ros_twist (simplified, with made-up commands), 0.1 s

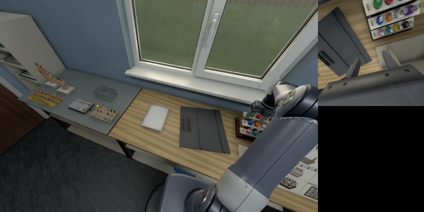R 581 -232 241, 0 -1 -100, -3 -100 1, 65. Base. Camera 16 178 810, 63 22 -75, 32 -95 0

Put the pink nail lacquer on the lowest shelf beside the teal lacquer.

finished: true
